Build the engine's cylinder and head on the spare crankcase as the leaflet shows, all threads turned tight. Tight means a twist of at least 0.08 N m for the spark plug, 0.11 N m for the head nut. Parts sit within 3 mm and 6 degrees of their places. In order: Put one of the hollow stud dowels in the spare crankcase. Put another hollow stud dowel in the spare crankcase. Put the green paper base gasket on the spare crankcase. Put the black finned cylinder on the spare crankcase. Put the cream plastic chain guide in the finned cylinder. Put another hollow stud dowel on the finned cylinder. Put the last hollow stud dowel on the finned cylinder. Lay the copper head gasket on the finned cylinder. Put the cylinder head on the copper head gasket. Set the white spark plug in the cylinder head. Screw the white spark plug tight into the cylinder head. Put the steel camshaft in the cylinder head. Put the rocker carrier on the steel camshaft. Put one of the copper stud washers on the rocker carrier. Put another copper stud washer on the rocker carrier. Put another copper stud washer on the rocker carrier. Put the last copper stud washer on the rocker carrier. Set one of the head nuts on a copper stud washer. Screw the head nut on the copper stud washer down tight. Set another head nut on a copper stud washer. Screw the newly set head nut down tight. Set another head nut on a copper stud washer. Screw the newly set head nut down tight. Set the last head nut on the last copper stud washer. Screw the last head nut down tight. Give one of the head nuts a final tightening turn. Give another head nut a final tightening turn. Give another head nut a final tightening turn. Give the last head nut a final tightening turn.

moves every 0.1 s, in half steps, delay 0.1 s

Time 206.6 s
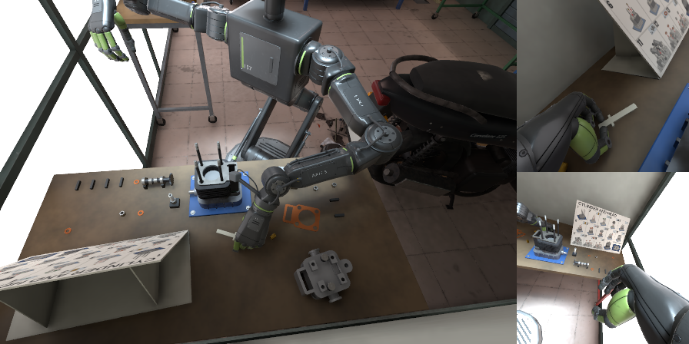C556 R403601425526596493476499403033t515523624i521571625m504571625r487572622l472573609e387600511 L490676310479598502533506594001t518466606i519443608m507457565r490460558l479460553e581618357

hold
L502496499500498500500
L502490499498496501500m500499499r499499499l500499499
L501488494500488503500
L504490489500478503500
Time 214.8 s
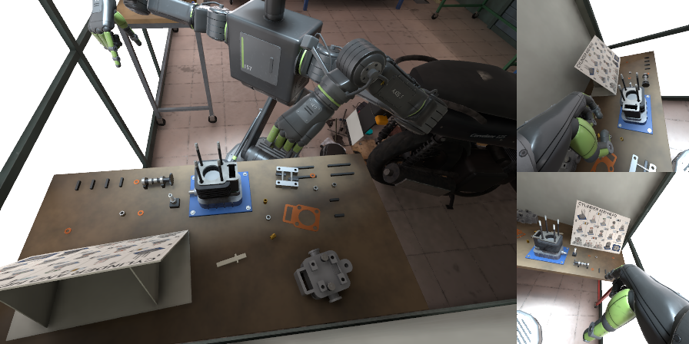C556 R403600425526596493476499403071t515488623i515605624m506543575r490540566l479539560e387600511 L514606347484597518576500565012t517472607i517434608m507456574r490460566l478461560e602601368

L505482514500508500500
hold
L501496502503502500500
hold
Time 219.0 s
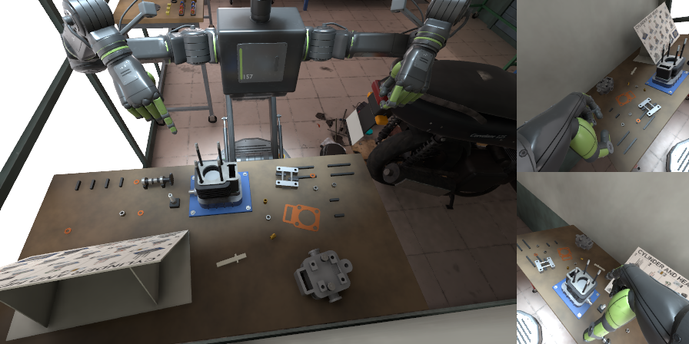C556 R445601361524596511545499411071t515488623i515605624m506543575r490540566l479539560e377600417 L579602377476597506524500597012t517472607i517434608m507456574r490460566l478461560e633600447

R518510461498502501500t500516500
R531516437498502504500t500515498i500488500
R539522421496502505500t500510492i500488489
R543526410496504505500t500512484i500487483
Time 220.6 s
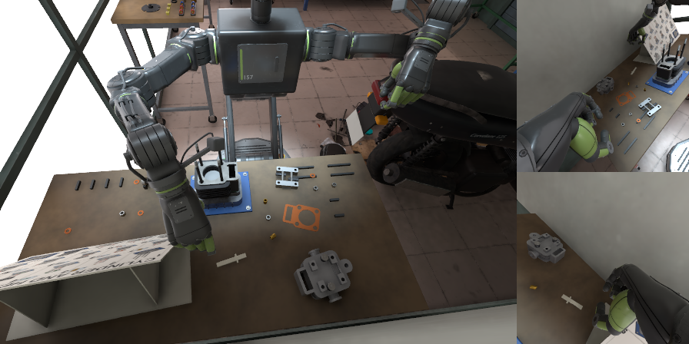C556 R474627294512599502537497407010t517529606i518564607m506544574r490540566l479539559e421601378 L579602377476597506524500597012t517472607i517434608m507456574r490460566l478461560e632600447

R502606493494504505500t500497502i499504502m500500501r500500501l500500501e493544498
R498602501494504505500e489544506
R498596504496504505500
R498578501
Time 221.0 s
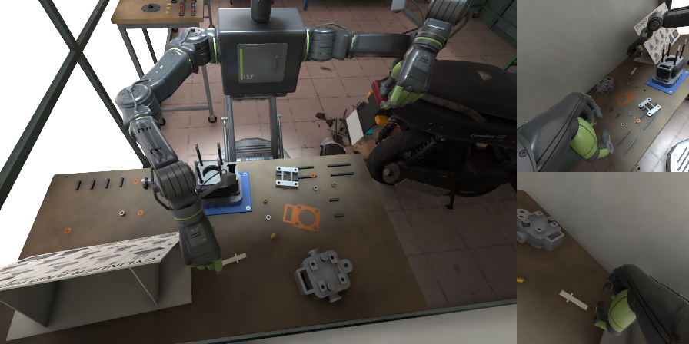C556 R475651291508600498535495406010t517529607i517565608m506543574r490541566l478539560e421611378 L579602377476597506524500597012t517472607i517434608m507456574r490460566l478461560e633600447

R500564503498502501500
R500542503
R498528504
R498510501
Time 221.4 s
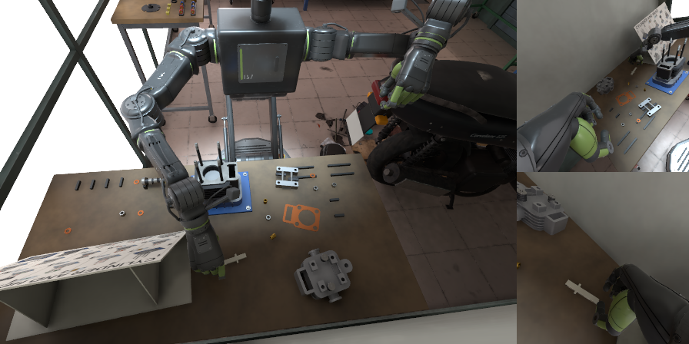C556 R476665291506600497534495406011t517529607i517565608m506543574r490540566l478539560e421618378 L579602377476597506524500597012t517472607i517434608m507456574r490460566l478461560e633600447

R498502501
hold
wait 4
R496496501
hold
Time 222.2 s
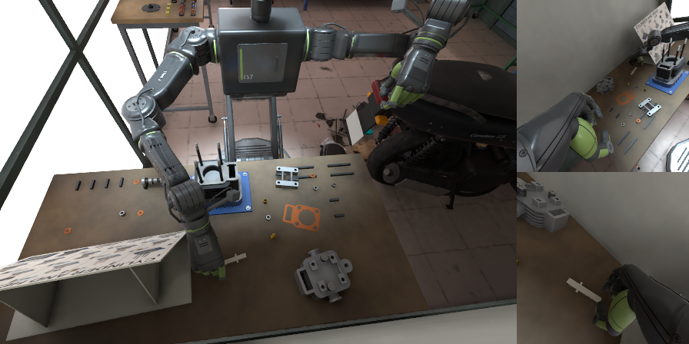C556 R476667291506600497534495406011t517529607i517565608m506543574r490540566l478539560e421619378 L579602377476597506524500597012t517472607i517434608m507456574r490460566l478461560e633600447

hold
hold
R498500501
R497504500497500500500
R497506500
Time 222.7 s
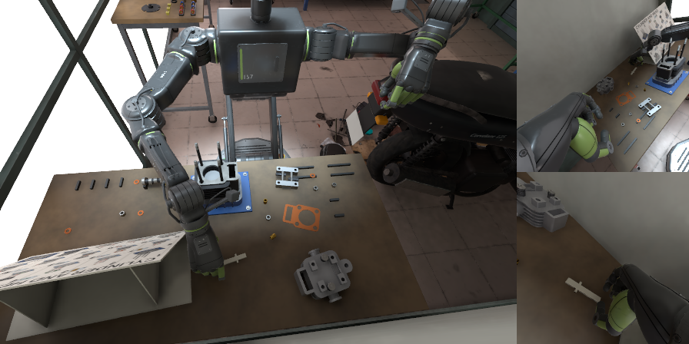C556 R475667291507600497534495406011t517529607i517565608m506543574r490540566l478539560e421619378 L579602377476597506524500597012t517472607i517434608m507456574r490460566l478461560e633600447

R497508500499500498500
R497508500
R497506500499500498500
R497506500
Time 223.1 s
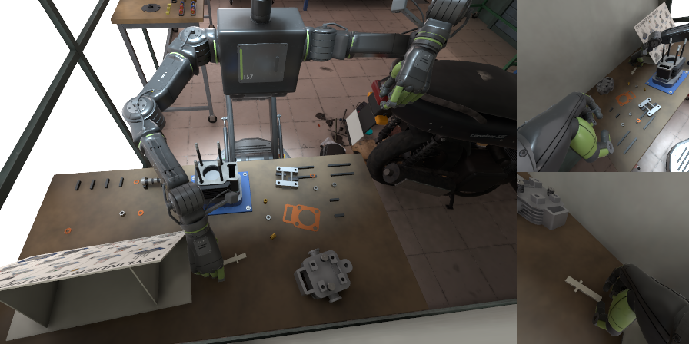C556 R475669290507600496534494406011t517529607i517565608m506543574r490540566l478539560e421620378 L579602377476597506524500597012t517472607i517434608m507456574r490460566l478461560e633600447

R497506500
R497508500
R498508501
R498508501
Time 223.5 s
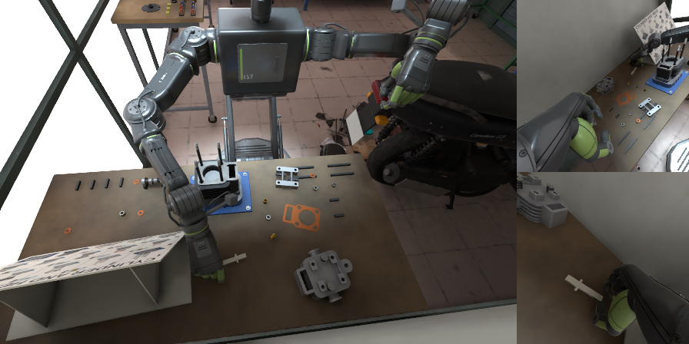C556 R475671290507600495534493406011t517529607i517565608m506543574r490540566l478539560e421621378 L579602377476597506524500597012t517472607i517434608m507456574r490460566l478461560e633600447

R500506503
R500506503
R498506501
hold
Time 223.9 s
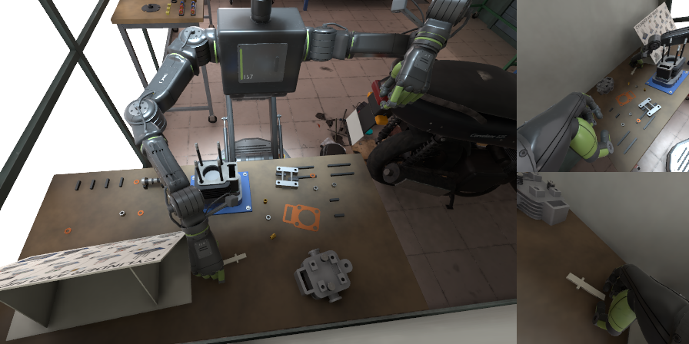C556 R475673290507600495534493406011t517529607i517565608m506543574r490540566l478539560e421622379 L579602377476597506524500597012t517472607i517434608m507456574r490460566l478461560e633600447

R498498501
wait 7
R500500503t500505500i501495500
hold
R498500501i500495500
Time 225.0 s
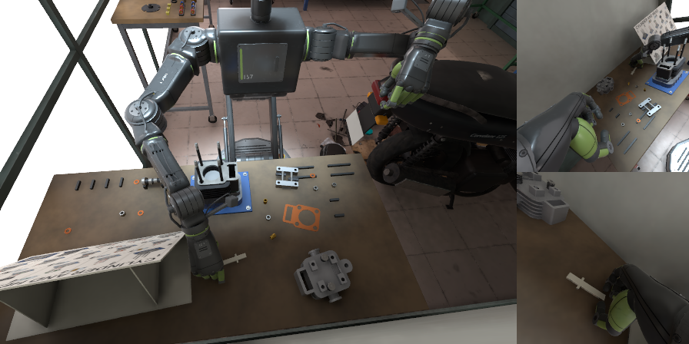C556 R475673290507600495534493406009t517529606i518564608m506543574r490540566l478539560e421623379 L579602377476597506524500597012t517472607i517434608m507456574r490460566l478461560e633600447

Rt500502500i500495500
Ri500495500
Rt500501500i501495500
Rt500498500i500499499
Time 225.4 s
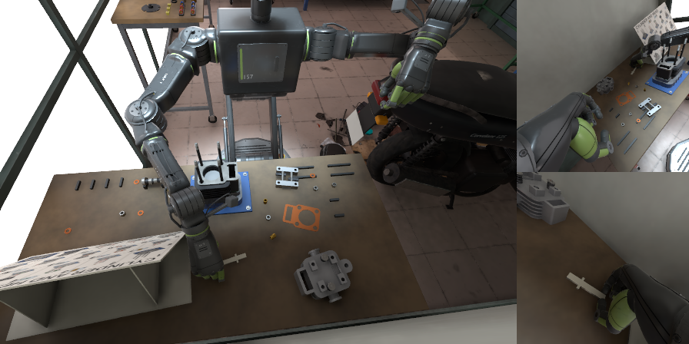C556 R475673290507600495534493406002t517534606i518558608m506543574r490540566l478539560e421623379 L579602377476597506524500597012t517472607i517434608m507456574r490460566l478461560e633600447

Rt500501499i500498498m500500499r500500499l501500499
R498502501t501503498i501496497m500500497r500500497l501500497
hold
Rt501504499m500500497r500500497l501500497
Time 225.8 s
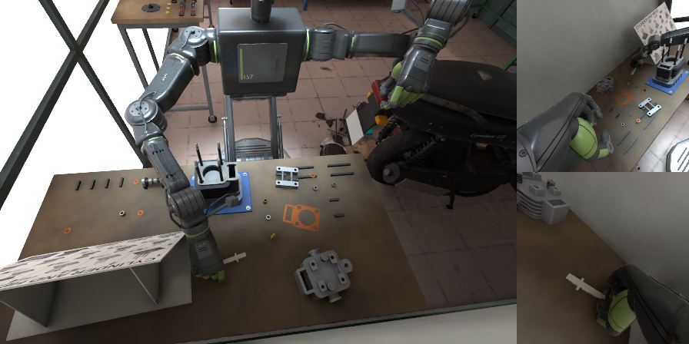C556 R475674290507600495534493406001t518534606i519557607m506543573r490540565l479539559e421623378 L579602377476597506524500597012t517472607i517434608m507456574r490460566l478461560e633600447

R500502503m500500497r500500497l501500497
Ri500495498m500500497
Rm500500497r500500497l500500498
Rm500500497r500500497l500500498
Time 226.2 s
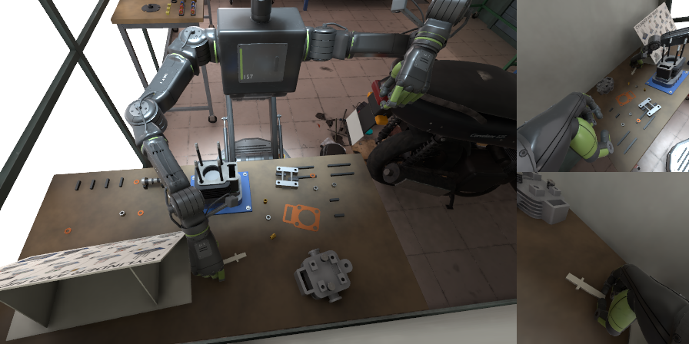C556 R475673290507600495534493406001t518534606i519557608m506543569r490540561l479539555e421623379 L579602377476597506524500597012t517472607i517434608m507456574r490460566l478461560e633600447

hold
Rm500500497r500501497l500501498
R498498501
R498494501
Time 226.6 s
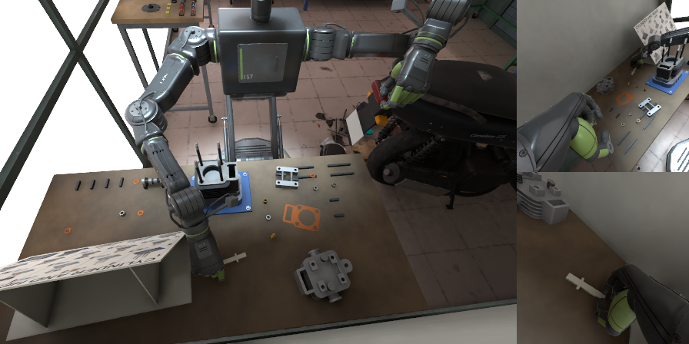C556 R475673290507600495534493406001t518534606i518557608m506543566r490540558l479540553e421623379 L579602377476597506524500597012t517472607i517434608m507456574r490460566l478461560e633600447

R498490501t500504498m500501498r500501499l500501499
R498478501
R498468501
R500468503m500501499r499501499l500501499
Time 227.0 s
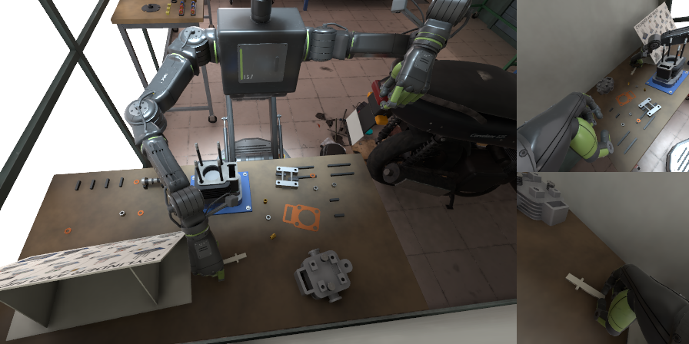C556 R475672290507600495534493406002t518534606i518557608m506544563r490542557l478541551e421622378 L579602377476597506524500597012t517472607i517434608m507456574r490460566l478461560e633600447

R498474504
R497484502
hold
hold
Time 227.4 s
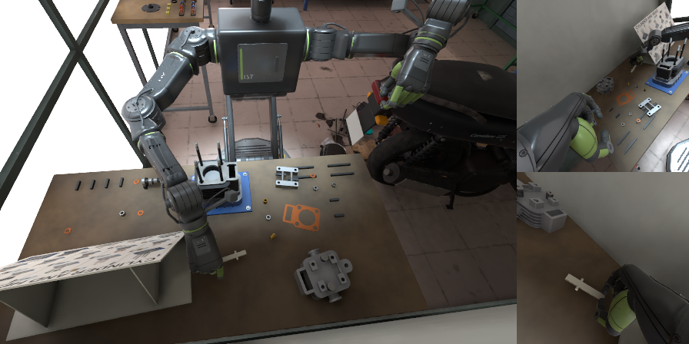C556 R475667290507600495534493406002t518534606i518557608m506545562r490542556l478542551e420620378 L579602377476597506524500597012t517472607i517434608m507456574r490460566l478461560e633600447

hold
Li500499501
Lt501505508i498493510
Lt501519516i497478517
Lt499533516i498470514
Lt498534508i500470505
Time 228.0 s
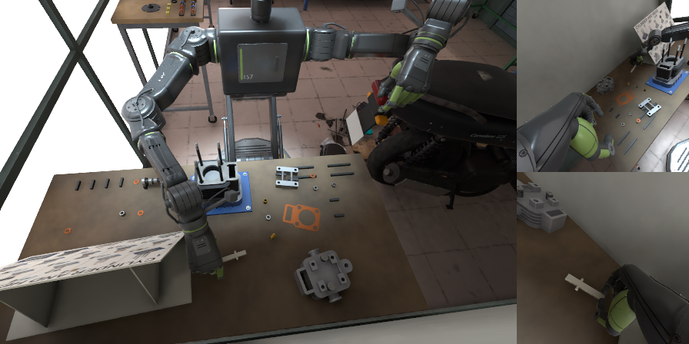C556 R475667290507600495534493406002t518534606i518557608m506545562r490542556l478542551e420620378 L579602377476597506524500597031t518483619i515418623m507456574r490460566l478461560e633600447

hold
Lt499510498
Lt499503499
hold
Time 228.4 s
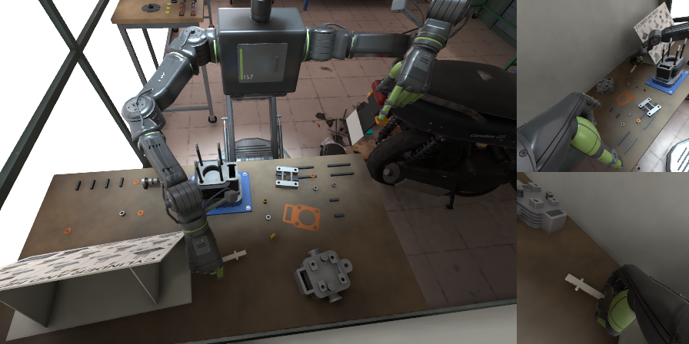C556 R475667290507600495534493406002t518534606i518557608m506545562r490542556l478542551e420620378 L579602377476597506524500597071t516512623i515395624m507456574r490460566l478461560e633600447

R501490504500500497500 L492496499498502501500t500485501i500510501
R507474510502498496500 L480494490492504503500t500483501i500512501
R516456521507492492500 L464494479488508507500i500513501
R525442534512486486500 L450492470481512512500t500488500i500513500
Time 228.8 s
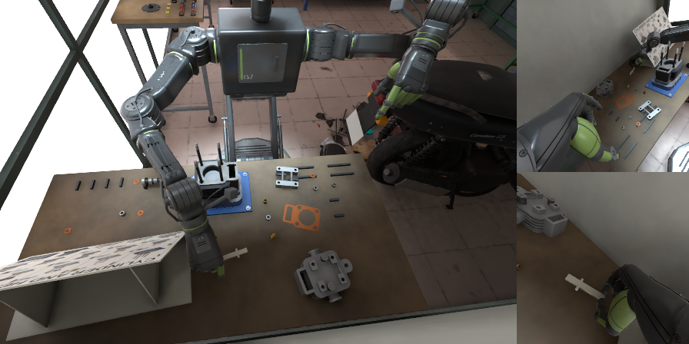C556 R476663291510599497535493406002t518534606i518557608m506545562r490542556l478542551e420619378 L576601375474597503526504596052t516498624i515406625m507456574r490460566l478461560e632600446

R534434542514482479500 L440490463478516514500t500485500i500513500
R540428547518480477500 L434488459474516515500t500485500i500512500
R543428550519480476500 L433488457474516515500t500488500i500512500
R546428551519480476500e506482498 L433488457475516516500t500491500i500512500
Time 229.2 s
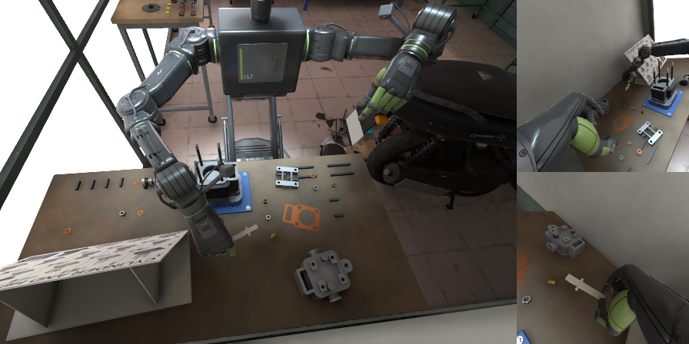C556 R485649301524597510546498411002t518534606i518557608m506545562r490542556l478542551e419616379 L563599366464593491536523591029t515482624i515421625m507456574r490460566l478461560e631601441

R544430549519480476500 L433490457475516516500t500492500i500512500e489510466
R544428549521478474500 L432490456472518516500t500498500i500501500e488512464
R543430550519478476500 L433490457472518516500t500497499i500505499m500500499r500499499l501500499e486514461
R544432549519480476500 L435492456475516516500t500498500i500504500m499500501r500499500l501500500e481518454
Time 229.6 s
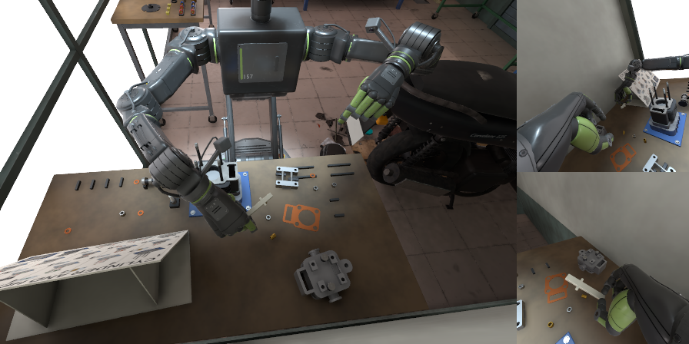C556 R496634312539588528560499420002t518534606i518557608m506545562r490542556l478542551e421612378 L548597356451585480543544579016t515475624i515431625m507456574r490460566l478461560e629603434

R544430549519480476500 L435490456475516516500t500497500i500504500e477518452
R540436547518482477500 L437492459476514515500t500497500i500502500r500500501
R537442542514484479500 L444492465478514514500t500497499i500503499m500500499r500501500
R532448536512486483500 L453490470481512512500t500499500i500501500m501500500
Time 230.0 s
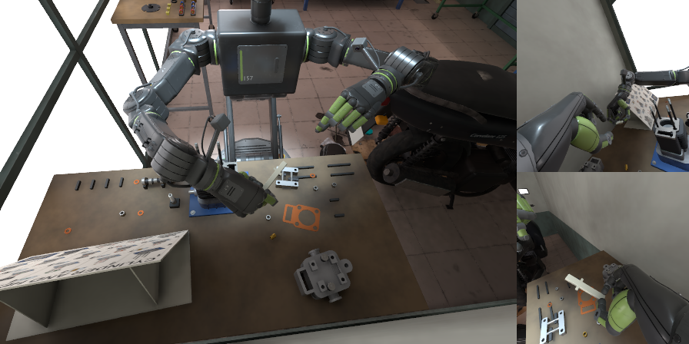C556 R506619322548576545570498429002t518534606i518557608m506545562r490542556l478542551e426612376 L534595347439574472545562564011t515471624i516435625m506456574r490460566l479461560e624607424

R523464528510488487500 L466494478486508508500t500498500i500503500
R514476519507492490500 L475496486489506506500t500495499i501506499m500500497r500500498l500500498
R507486512504496495500 L485496494t499500500i499499500m499500500r500499500l500499500
R503494508 Ll500500501
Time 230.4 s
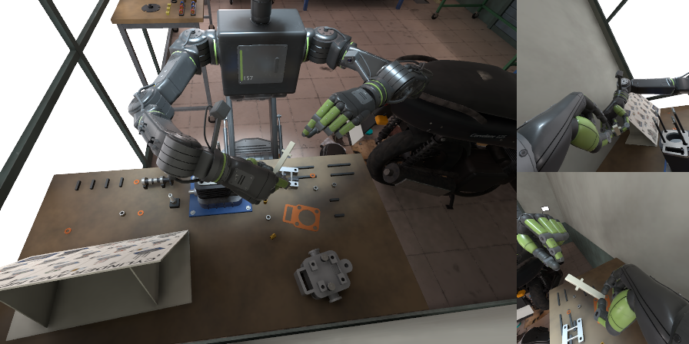C556 R511612327550568553575495434002t518534606i518557608m506545562r490542556l478542551e429611375 L527594342433568470545570555005t516468623i516440625m507456572r490460565l479461559e619611417

R501496504502500499500 L497498502498500501500i499496501m500500502r500500501l500500501
hold
L500498503
R498498501
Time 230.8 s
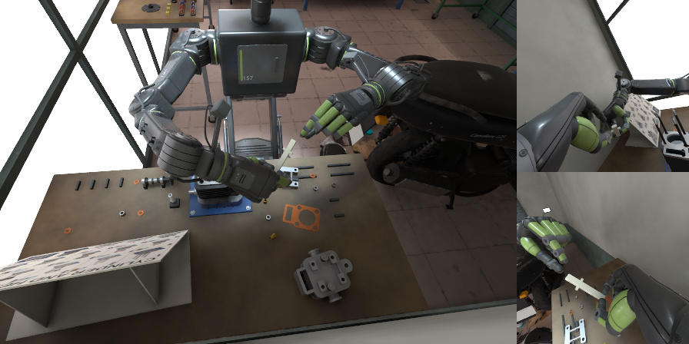C556 R511612328551567554575496434002t518534606i518557608m506545562r490542556l478542551e430611375 L526594342432567469545571555009t515470624i515436625m506456574r490460566l479461560e619612416

R498498501
hold
L498498501
L496498501e498494501
L492502503498500501500e501498502
L485506504495502504500e500506500
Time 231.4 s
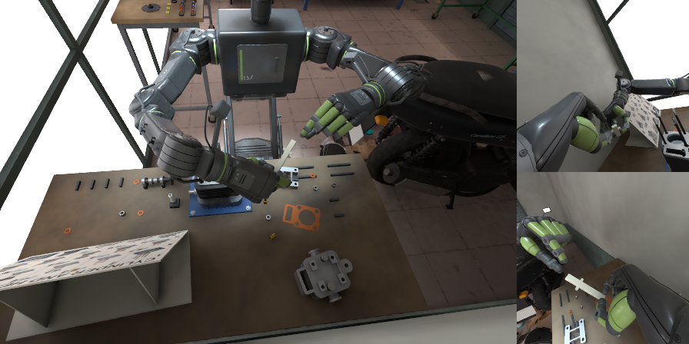C556 R511612328551567554575496434002t518534606i518557608m506545562r490542556l478542551e430611375 L526594342432567469545571555009t515470624i515436625m506456574r490460566l479461560e619612416

L480516500495502504500
L479512498
L480514497498500501500
L485510496t500496500i500505500
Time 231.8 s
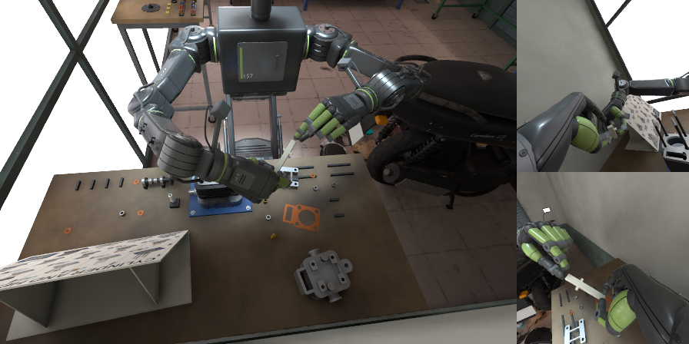C556 R511612328551567554575496434002t518534606i518557608m506545562r490542556l478542551e430610375 L523597341431564468544573552009t515470624i515436625m506456574r490460566l479461560e618613416

L489506498
L493502500i500506500
L496500501t500497501i501506500
Lt500497501i501506500
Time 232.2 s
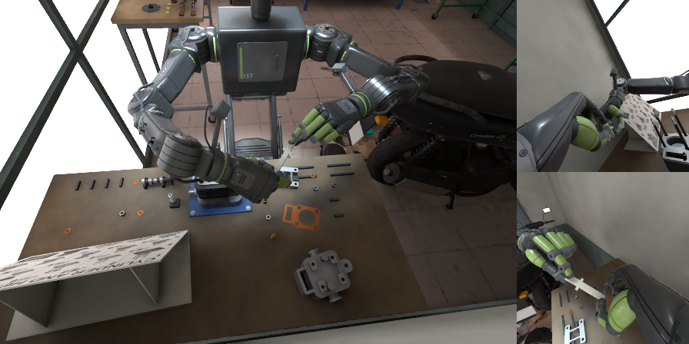C556 R511612328551567554575496434002t518534606i518557608m506545562r490542556l478542551e430610375 L520599341430564468543573552004t515467624i516441626m506456574r490460566l479461560e617613414

Lt500496500i501506500
Lt500494500i500505500
Lt500497499i500503499
Lt501494498i501506498m500500499
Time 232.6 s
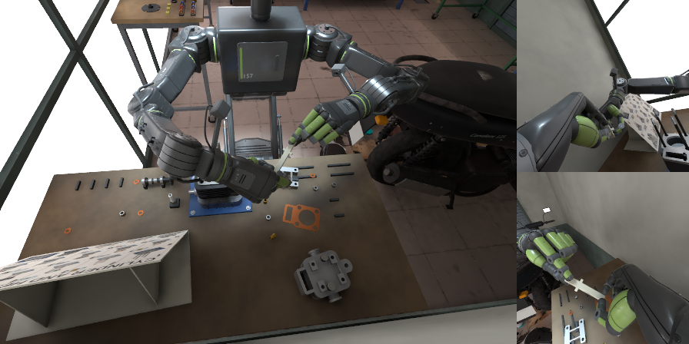C556 R511612328551567554575496434002t518534606i518557608m506545562r490542556l478542551e429610375 L520599340430564468543574552000t515464625i516446626m506456574r490460566l479461560e617613414

Lt501489496i502511496m500500497r500500497l500500498
Lt502486495i503514494l501500497
Lm500500497r500500497
Li502514495m500500497r500500497l501499497
Lm500500497r500500497
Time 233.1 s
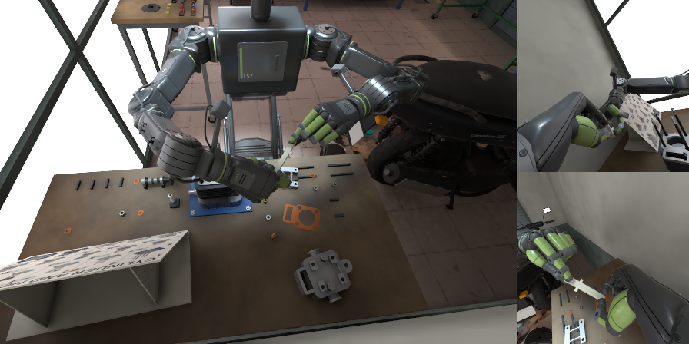C556 R511612328551567554575496434002t518534606i518557608m506545562r490542556l478542551e429610375 L520599340430564468543573552000t515462624i518447626m506456571r490460563l479461557e617614414

Lm500500497r500500497l500500498
L498496504m500500497r500500497l500500498
hold
L498496504m500500497r500499498l500499498
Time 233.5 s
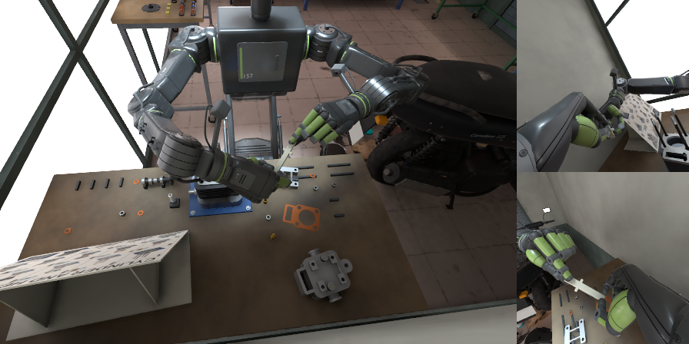C556 R511612328551567554575496434002t518534606i518557608m506545562r490542556l478542551e429610375 L520599340430564468543573552000t515463624i517447626m506456567r491460560l479460554e617613414

hold
Lm500500497r499499498l500499498
Rt500503498i501497499r500501500
Rt500501499i500499499
Rt500499500i500501500r500499500 Lm500499499r500498499l500499499
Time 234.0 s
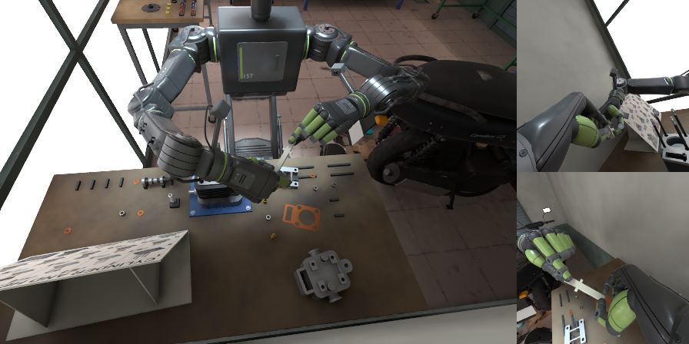C556 R511612328551567554575496434002t518534606i519557608m506545562r490543556l478542551e429610375 L520599341430564468543574552000t515463624i517447626m506456563r490459557l478459551e617613414

Rt500496501i499503500r500499500
Rt500494501i499505500 L500498503
Ri499508500m500499505r500499502l500499501
Rt499498500m500499506r500499506l501498505
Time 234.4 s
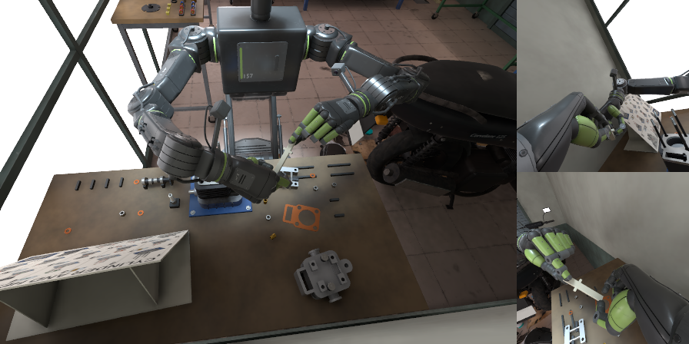C556 R511612328551567554575496434009t518529607i518561608m506545562r490542556l478542550e429610375 L520599341430564468543574552000t515462624i517448626m506455562r490457556l478458551e617613414

Rt500500499m500500506r500499505l500498504
Rt500500499m500500506l501499506
Rm500500505r500500502
Rm500499505r500500502l501499504
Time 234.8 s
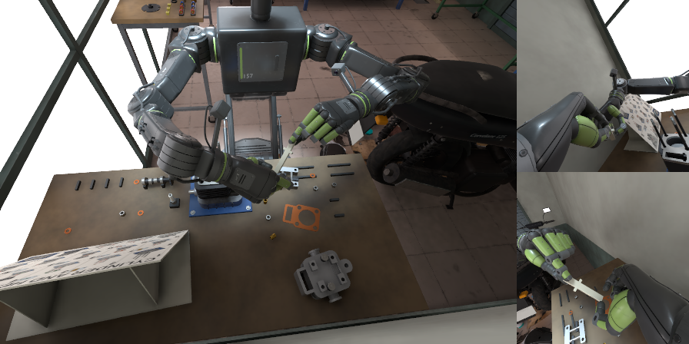C556 R511612328551567554575496434012t518528606i517566608m506544571r490541561l478540556e429610375 L520599341430564468543573552000t515462624i517448626m506455562r490457556l478458551e617613414

Rm500500502r500500502l500500502
R498496501m500500501r500500502
R492490496r500500502l500500501
R486480488m500500501r500500502
R481472482
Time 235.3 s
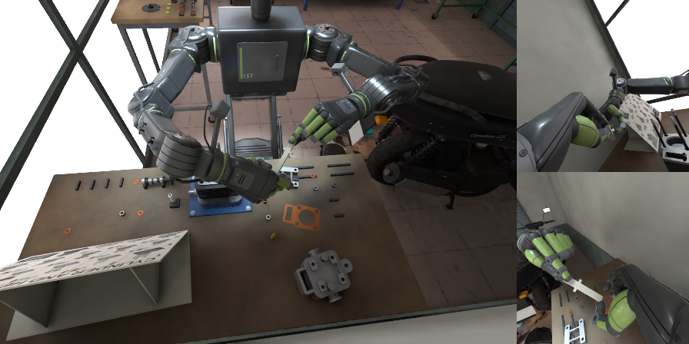C556 R511611327551567554575496434012t518528606i517566608m506544574r490541564l478539559e430610375 L520599341430564468543573552000t515462624i517448626m506455562r490457556l478458551e617613414

R478470481r500500501
R480472483
R485480486
R492488493
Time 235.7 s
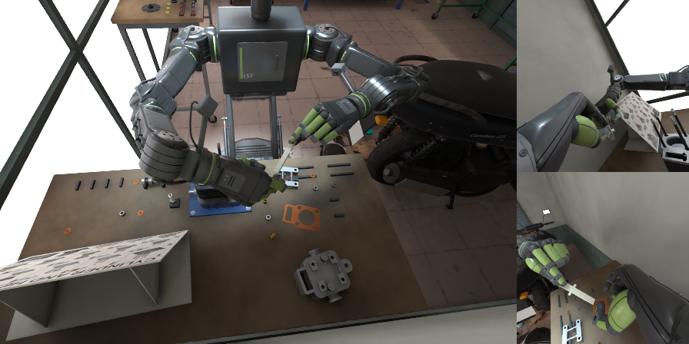C556 R506605323551567554575496434012t518528606i517566608m506544574r490540566l478539560e433605375 L520599341430564468543573552000t515462624i517448626m506455562r490457556l478458551e617613414

hold
hold
hold
hold
L489498506504496499500
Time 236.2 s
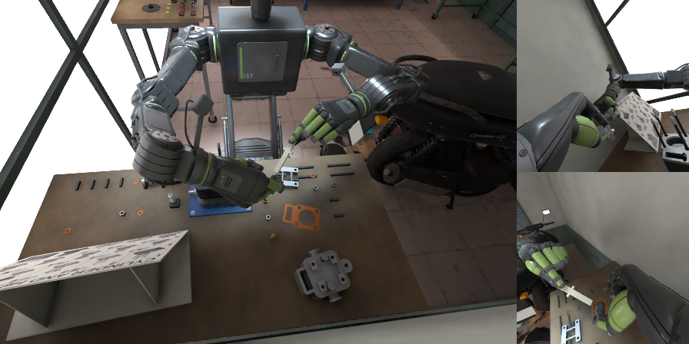C556 R505604322551567554575496434012t518528606i517566608m506544574r490540566l478539560e435603375 L520599341430564468543573552000t515462624i517448626m506455562r490457556l478458551e617613414

L479500508510490497500
L468502511515484496500
L461502514519478496500
L455502516523474498500
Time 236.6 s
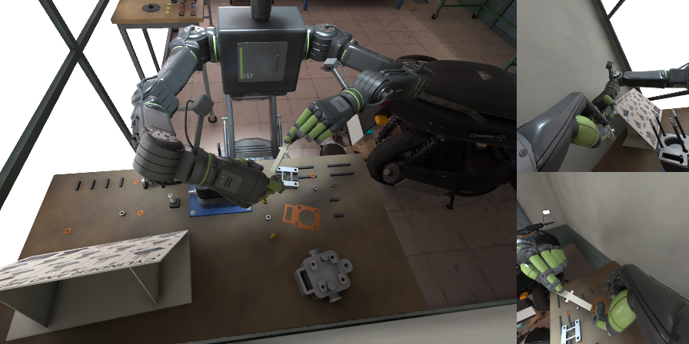C556 R506604322551567554575496434012t518528606i517566608m506544574r490540566l478539560e435603375 L517599342434567467541569560000t515462624i517448626m506455562r490457556l478458551e617608414

L454502515525472496500e468472467
L454502512525472496500
L454502512525472496500
L454502515523474498500
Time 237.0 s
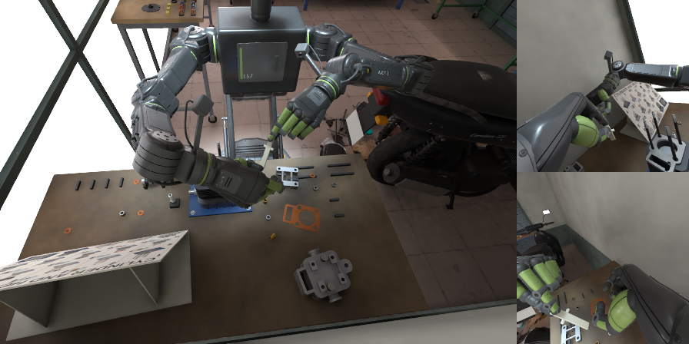C556 R505604322551567554575496434012t518528606i517566608m506544574r490540566l478539560e435603375 L508601345443575468529555578000t515462624i517448626m506455562r490457556l478458551e610602407

L454502515525474496500
L454504515525472496500
L455506514525472496500t503487496i502514494
L457508512524474495500
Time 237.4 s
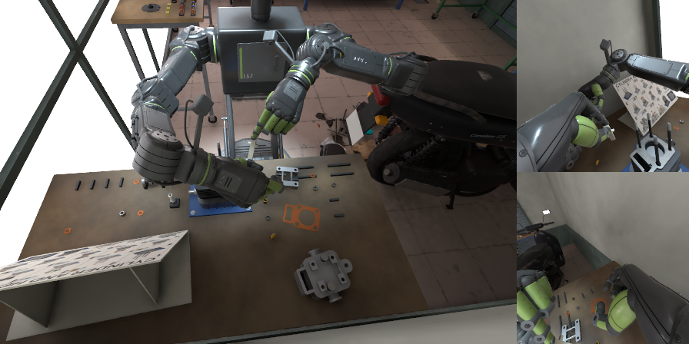C556 R505604322551567554575496434012t518528606i517566608m506544574r490540566l478539560e435603375 L498602348451582472513539591000t515462624i517448626m506455562r490457556l478458551e597594399

L458512514524474495500
L458516514525474496500e430466480
L461520512525474496500
L470522510522474496500
